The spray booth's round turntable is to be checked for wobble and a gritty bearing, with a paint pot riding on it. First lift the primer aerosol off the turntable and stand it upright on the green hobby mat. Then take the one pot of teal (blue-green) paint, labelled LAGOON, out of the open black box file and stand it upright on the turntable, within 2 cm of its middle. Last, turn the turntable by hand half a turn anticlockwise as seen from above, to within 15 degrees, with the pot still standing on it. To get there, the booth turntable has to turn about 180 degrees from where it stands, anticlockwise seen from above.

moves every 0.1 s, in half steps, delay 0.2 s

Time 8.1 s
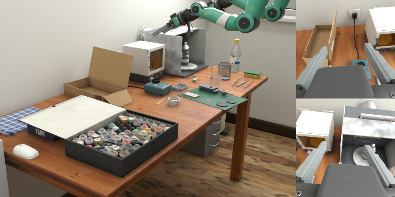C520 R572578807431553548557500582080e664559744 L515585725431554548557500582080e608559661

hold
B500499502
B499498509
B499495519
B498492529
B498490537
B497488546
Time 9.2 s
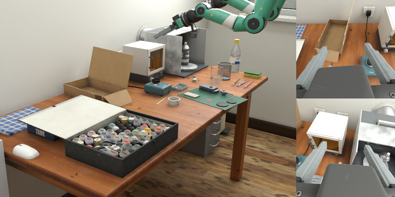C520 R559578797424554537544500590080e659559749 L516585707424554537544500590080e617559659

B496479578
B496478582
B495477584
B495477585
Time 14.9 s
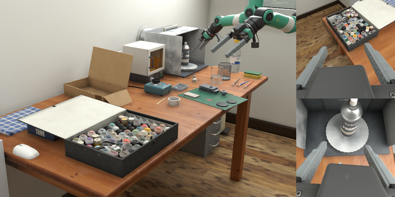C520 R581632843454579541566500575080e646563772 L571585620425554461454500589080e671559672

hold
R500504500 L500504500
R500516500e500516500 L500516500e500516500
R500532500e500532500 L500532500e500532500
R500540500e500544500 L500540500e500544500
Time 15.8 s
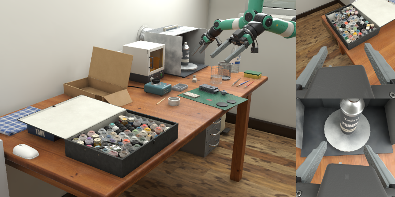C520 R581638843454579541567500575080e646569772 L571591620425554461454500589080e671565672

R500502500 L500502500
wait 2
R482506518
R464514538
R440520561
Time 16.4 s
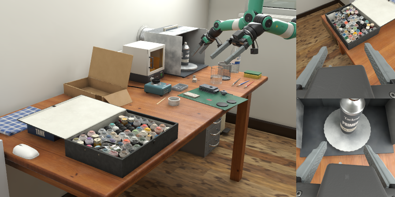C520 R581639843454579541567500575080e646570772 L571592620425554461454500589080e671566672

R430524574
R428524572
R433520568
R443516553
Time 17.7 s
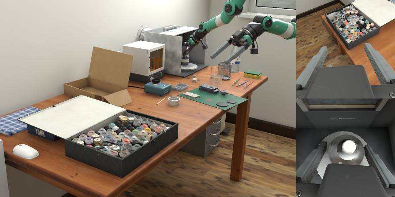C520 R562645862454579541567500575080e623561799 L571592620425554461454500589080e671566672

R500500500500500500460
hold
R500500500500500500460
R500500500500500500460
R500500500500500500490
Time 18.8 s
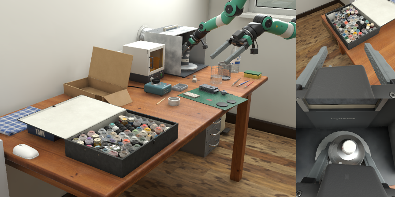C520 R563644861454579541567500575052e625562797 L571592620425554461454500589080e671566672

R561480377500476500500
R554490367500472502500
R543494360500468502500
R524498354500464502500
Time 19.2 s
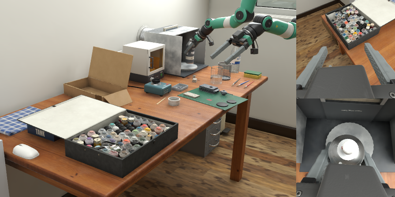C520 R570637848451579537561500580052e638569782 L571592620425554461454500589080e671566672

R506498350500458500500
R489498348498456500500
R479500349498454500500
R475500348498452500500
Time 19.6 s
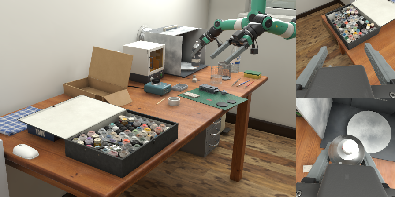C520 R575637825445579528545500589052e650569768 L571592620425554461454500589080e671566672

R475500348500452500500
R477500346500452502500
R481500345498452502500
R489502344498454500500
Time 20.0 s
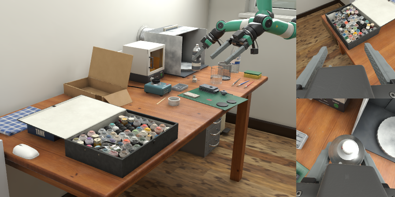C520 R572637801440579513521500598052e659568765 L571592620425554461454500589080e671566672

R497504345498456500500
R509506346498460500500
R521508349498462500500
R534510349498466500500
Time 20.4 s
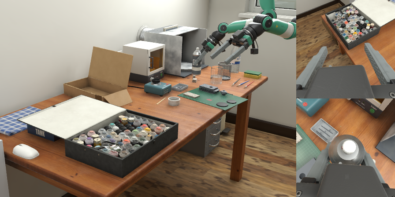C520 R569637777439579499497499600052e664568769 L571592620425554461454500589080e671566672

R540510351498468500500
R546510352498468500500
R548510354498468500500
R548514356498470500500
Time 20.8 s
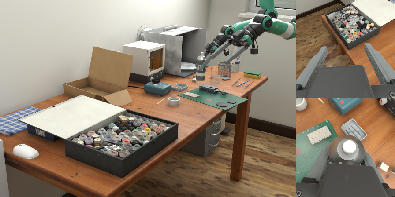C520 R573638754440579487478499598052e665567777 L571592620425554461454500589080e671566672

R547522360498472500500
R541534383498476500500
R529546418498482500500
R519544454
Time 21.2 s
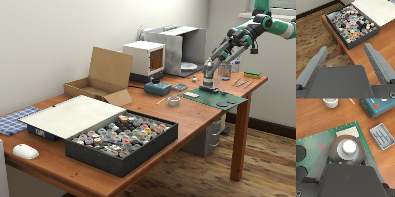C520 R580640732443579478463499593052e658568782 L571592620425554461454500589080e671566672

R510532479500494498500
hold
hold
hold
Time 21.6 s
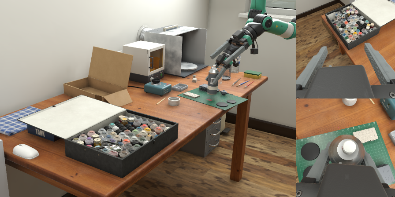C520 R584646721444578473456500590052e652569779 L571592620425554461454500589080e671566672

hold
R500508500
R500518500
R500524500
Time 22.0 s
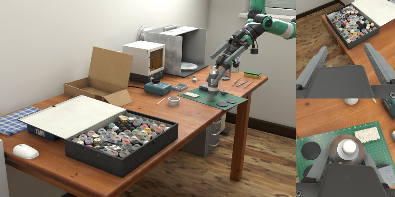C520 R584648721445579473456500590052e652569779 L571592620425554461454500589080e671566672

R500526500
hold
R500510500
hold
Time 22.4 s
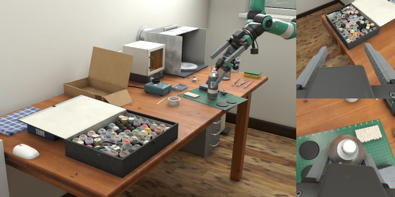C520 R584651721445579473456500590052e651569777 L571592620425554461454500589080e671566672

hold
hold
R500502500500500500528
hold
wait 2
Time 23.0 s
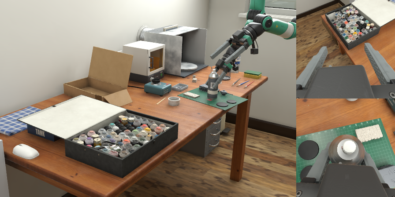C520 R584652721445579473456500590052e650569777 L571592620425554461454500589080e671566672

hold
hold
R504498502
R523486511
R547472523
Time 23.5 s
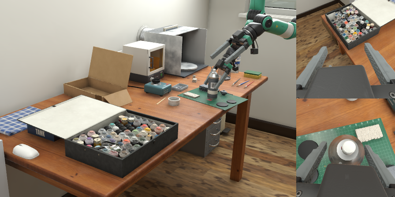C520 R584652721445579473456500590080e650569777 L571592620425554461454500589080e671566672

R570458536
R584448549500502500500
R574444568500512500500
R552446589500522500500
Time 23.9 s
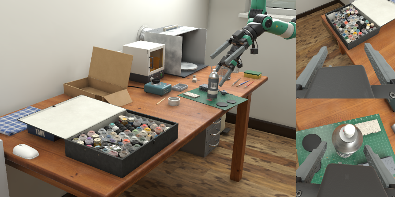C520 R592648724445579473456500590080e654568783 L571592620425554461454500589080e671566672

R516456605500534498500
R486468612500542498500
R469476616500546498500
R461478617500548498500
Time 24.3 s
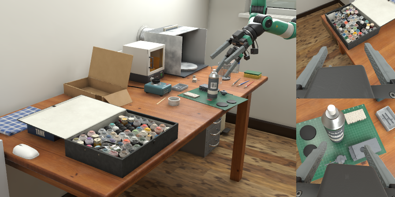C520 R599640738443579480467500594080e659564798 L571592620425554461454500589080e671566672

R459480617502548498500
R457480618502548498500
R458480615502548500500
R460480613502546500500
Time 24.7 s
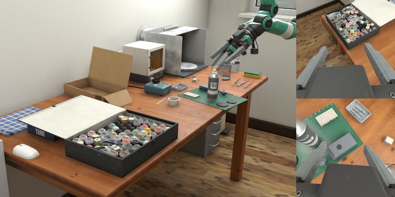C520 R594636757441580495492501600080e672561795 L571592620425554461454500589080e671566672

R467482598502540500500
R472486578502532500500
R481492548
R491496525500510500500
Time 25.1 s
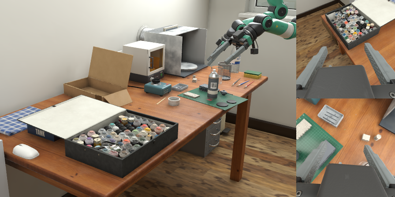C520 R588633773442581509516501599080e680561780 L571592620425554461454500589080e671566672

hold
hold
hold
hold
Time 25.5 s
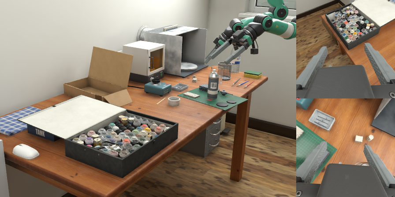C520 R586633778443581513522500597080e679562775 L571592620425554461454500589080e671566672

B501501500
B504502500
B509505500
B514508500
B519511500
B524514500
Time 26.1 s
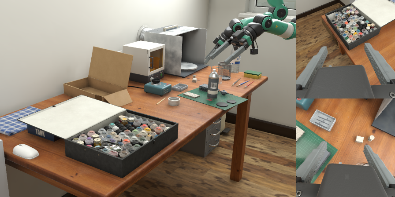C520 R585632777443581513522500597080e678562773 L570592619425554461454500589080e670566671

B529516500
B533519500
B537521500
B541523500
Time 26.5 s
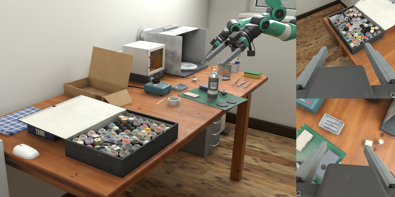C520 R579632767443581513522500597080e672562764 L564592610425554461454500589080e664566661

B545525500
B549528500
B552530500
B555531500
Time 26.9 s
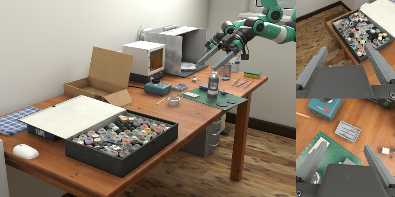C520 R569632751443581513522500597080e661562748 L554592594425554461454500589080e654566645

B558532500
B561534500
B563536500
B564537500
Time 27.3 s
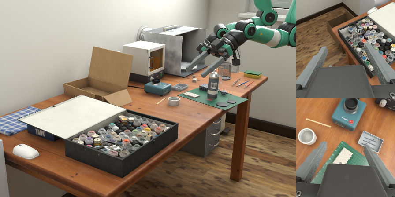C520 R555632729443581513522500597080e647562726 L540592572425554461454500589080e639566624

B565537500
B566537500
B567538500
B568538500
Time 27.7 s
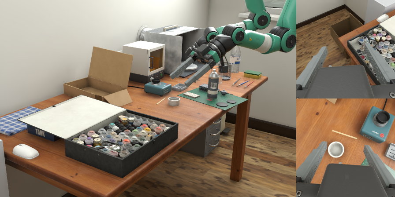C520 R538632703443581513522500597080e630562700 L523592546425554461454500589080e623566598

B568539500
B567538500
B566538501
B565537501
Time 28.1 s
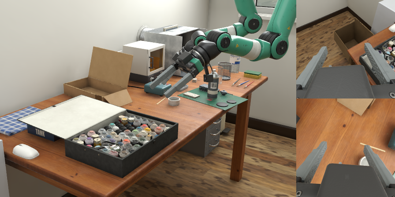C520 R520632676443581513522500597080e613562673 L505592519425554461454500589080e605566571

B564536500
B562535500
B560534500
B557532500
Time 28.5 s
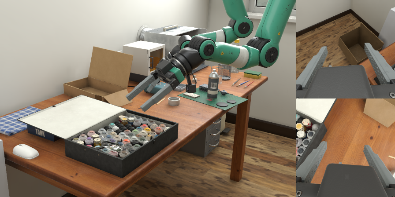C520 R503632650443581513522500597080e596562647 L488592492425554461454500589080e588566544

B554531500
B551529500
B548527500
B545525500
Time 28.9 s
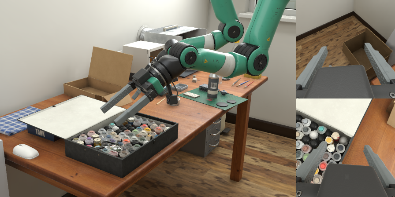C520 R488632627443581513522500597080e581562623 L473592469425554461454500589080e573566521

B540523500
B536521500
B532518500
B528515500
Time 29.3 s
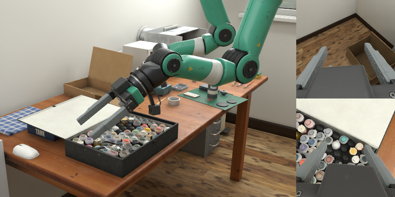C520 R476632608443581513522500597080e569562605 L461591451425554461454500589080e561566503

B523513500
B518510500
B513507500
B508504500
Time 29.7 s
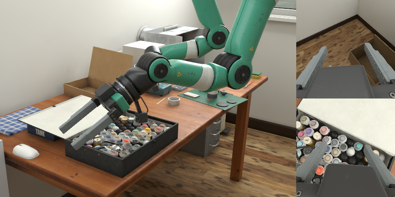C520 R468632597443581513522500597080e561562594 L454591439425554461454500589080e553566491

hold
hold
hold
R502514514500510498460
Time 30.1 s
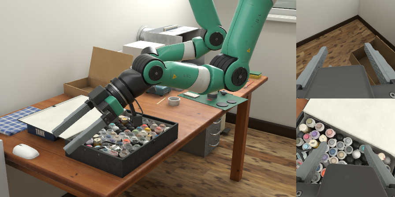C520 R466632593443581513522500597080e559562590 L451591436425554461454500589080e551566488

R503530530502520496460
R506548550502530496460
R507558562503536494466
R508564568503540494500
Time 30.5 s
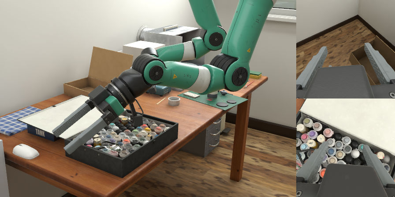C520 R466634595444581515526500597067e558563590 L451592436425554461454500589080e551566488

R508564568503542492500
R506556558503536494500
R505542546503528494500
R503526528502518496500
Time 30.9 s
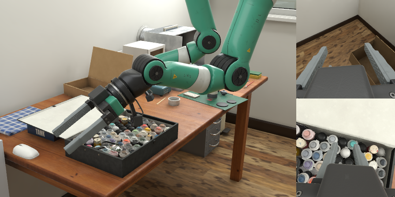C520 R467644605451583527545498589033e552565587 L451592436425554461454500589080e551566488

hold
hold
hold
hold
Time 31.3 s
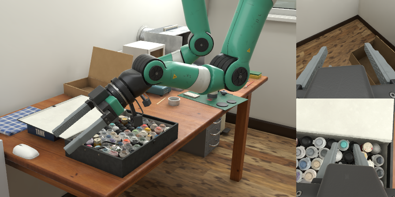C520 R468650611457584534556496582033e547567586 L451592436425554461454500589080e551566488

R495512507506500497500
R487522513511500493500
R484532518515500490500
R484532516513500491500
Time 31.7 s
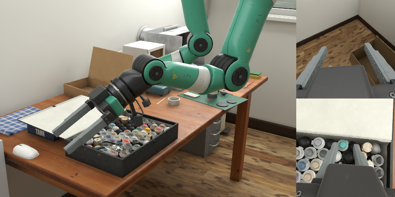C520 R468651611458584535557494582033e546567586 L451592436425554461454500589080e551566488

R491530511
R496524504
R498516498
R495508492
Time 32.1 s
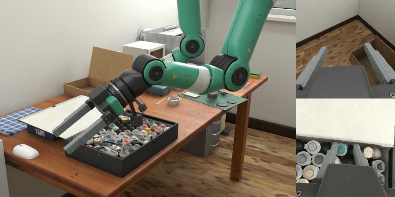C520 R466656614462583541556486581033e539569587 L451592436425554461454500589080e551566488

R493506491
R492504487
R492504485496500502500
R492504487492500505500
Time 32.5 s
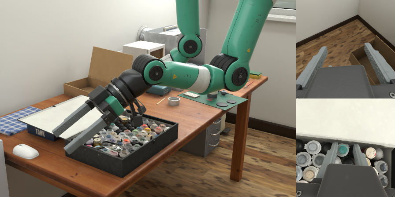C520 R465657613462583541556486581033e537569587 L451592436425554461454500589080e551566488

R497506492489500507500
R499506494487500509500
R497506494489500507500
R497504490
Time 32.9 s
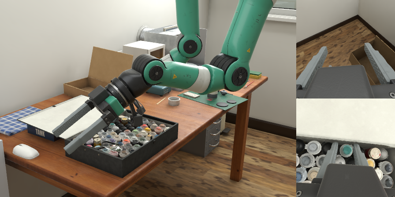C520 R464657611460583538557490582033e537569587 L451592436425554461454500589080e551566488

R495504489
R492502487
hold
hold
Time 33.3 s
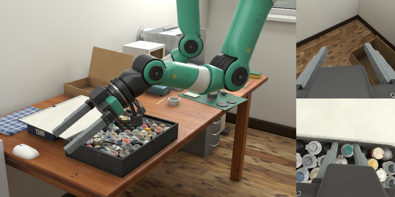C520 R463657610457583535557495582033e538569587 L451592436425554461454500589080e551566488

hold
hold
hold
R504504504494500503500
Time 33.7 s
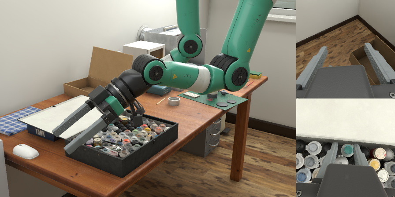C520 R462657610457584535557495582033e537569587 L451592436425554461454500589080e551566488

R509504509491500505500
R511504513
R512504515
R507502511
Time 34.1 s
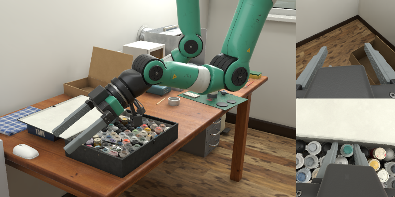C520 R463658610456584532557499582033e538569587 L451592436425554461454500589080e551566488

hold
R502504502
R500506496
R498510496
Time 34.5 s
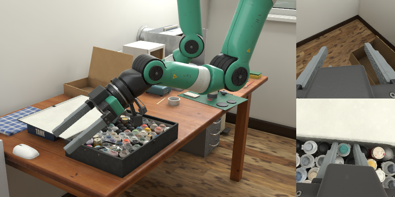C520 R464658612455584531557500582033e539569585 L451592436425554461454500589080e551566488

R500512496
R500512498
R502512500
hold
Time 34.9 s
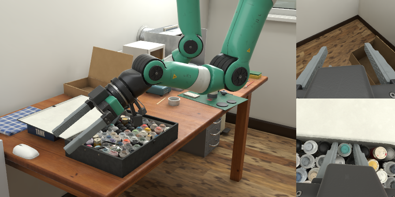C520 R464659611455584531557500582033e538569586 L451592436425554461454500589080e551566488

hold
hold
hold
hold
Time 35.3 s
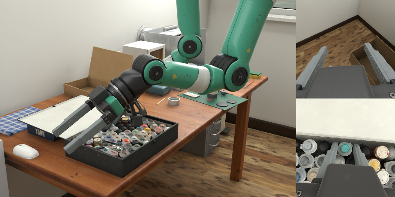C520 R464660611455584531557500582033e538569586 L451592436425554461454500589080e551566488

hold
R500500500500500500497
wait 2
R500500500500500500497
hold
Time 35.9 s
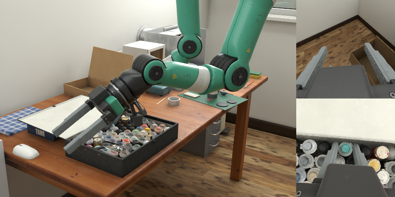C520 R464660611455584531557500582030e538569586 L451592436425554461454500589080e551566488

R500500500500500500497
R500496500
R500478500
R500452500500498500497
R500420498500490500500
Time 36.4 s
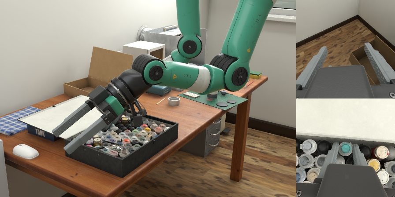C520 R464660611455584531557500582029e538569586 L451592436425554461454500589080e551566488

R498398500500482500500
R488390515502482502500
R472396539503488506500
R454414572505502508500
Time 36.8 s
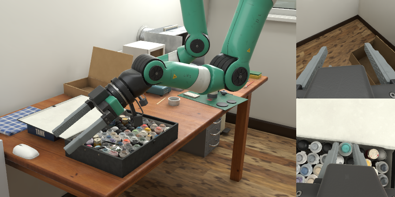C520 R464648611454584529552500585029e544568584 L451592436425554461454500589080e551566488

R442432595505514509500
R444452593507518509500
R454466578505516508500
R473482549
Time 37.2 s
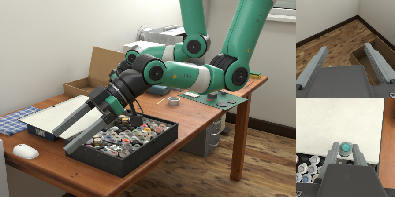C520 R457634622451582530553500585029e543568581 L451592436425554461454500589080e551566488

R487490526502506502500
hold
hold
hold
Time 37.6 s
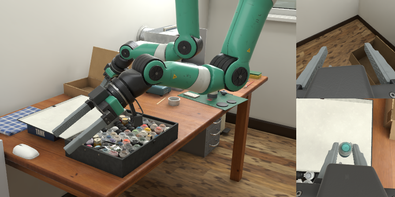C520 R452631630451580535558500582029e536569582 L451592436425554461454500589080e551566488

hold
B498499500
B494497500
B489494500
B483490500
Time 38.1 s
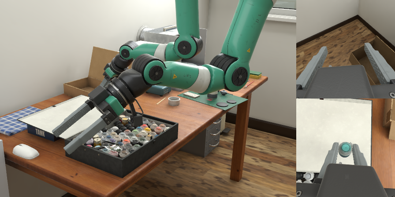C520 R452631630451580535558500581029e536569583 L451591436425554461454500589080e551566488

B478487500
B473485500
B469483500
B465481500
